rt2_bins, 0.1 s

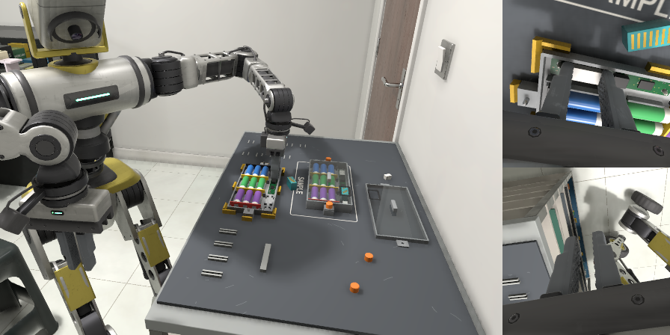R 400 -179 120, 0 0 -100, -77 -64 0, 15. L 300 398 30, -1 -2 -100, 58 -82 1, 27. Base. Camera 903 -313 516, -62 64 -45, 71 71 1

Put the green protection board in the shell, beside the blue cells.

0 128 128 128 128 128 128 221 128 128 128 128 128 128 158 128 128 128
